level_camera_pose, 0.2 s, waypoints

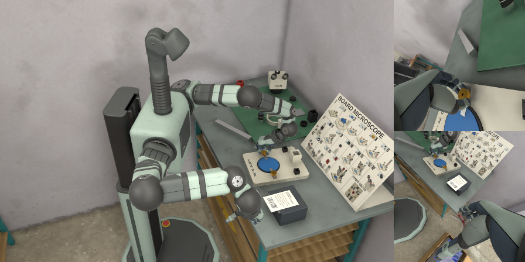R 101 955 717, -46 88 15, 83 35 44, 81, tips 13 -10 103, 18 89 104, 3 90 105, -11 90 102. L 265 1167 1241, 0 100 0, 90 0 -43, 17, tips 12 -26 104, 20 -55 105, 4 -55 105, -9 -36 47. Base. Camera 1209, -2 64 77, 100 4 0
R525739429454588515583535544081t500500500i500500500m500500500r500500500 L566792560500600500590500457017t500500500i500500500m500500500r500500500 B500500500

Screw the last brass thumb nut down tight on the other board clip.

L566792560500600501597500477019t500501500i500499500m500499500
